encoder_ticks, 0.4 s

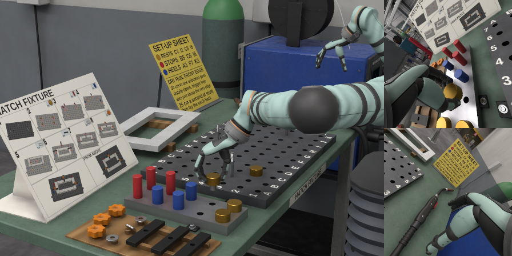R joints 19 59 31 122 113 -137 72, 407 -437 189, 0 0 -100, 100 -8 0, 81, tips 13 -10 103, 18 89 104, 3 90 105. L joints 53 95 -57 130 76 -89 122, 436 376 70, 0 -1 -100, -82 -57 0, 29, tips 12 -19 104, 18 -60 105, 4 -60 105. Torso joints 250. Base. Camera -166 1516 623, 48 -82 -32, -86 -50 0
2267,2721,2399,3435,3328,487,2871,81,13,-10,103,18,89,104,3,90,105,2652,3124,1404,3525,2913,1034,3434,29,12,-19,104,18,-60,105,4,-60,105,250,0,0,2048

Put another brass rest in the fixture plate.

2267,2721,2399,3435,3328,487,2872,81,13,-10,103,18,89,104,3,90,105,2778,3066,1420,3533,3054,901,3440,14,15,-36,100,17,-48,102,4,-55,104,250,0,0,2048
